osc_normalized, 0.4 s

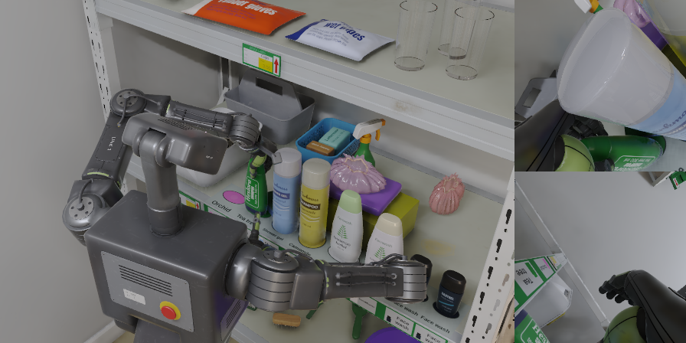R 369 22 73, 84 49 25, -44 87 -24, 90, tips 15 -6 125, 21 99 126, 4 99 126, -12 100 122, -27 99 105. L 501 23 148, 4 27 -96, -96 27 3, 23, tips 14 -27 124, 21 -65 125, 4 -66 125, -13 -63 122, -27 -62 109. Base. Camera -665 -522 1065, 74 35 -58, 42 -91 -1

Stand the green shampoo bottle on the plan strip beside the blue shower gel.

[0.000, 0.000, 0.000, 0.000, 0.000, 0.000, -0.87, 0.000, 0.000, 0.000, 0.000, 0.000, 0.000, 0.000, 0.000, 0.000, 0.000, 0.000, 0.000, 0.000, 0.000, 0.000, -0.002, 0.005, -0.002, 0.000, 0.000, 0.000, 0.38, 0.002, 0.226, 0.083, 0.005, -0.153, 0.047, -0.006, -0.088, 0.028, -0.002, -0.064, 0.013, 0.001, -0.024, 0.000, 0.000, 0.000, 0.000]
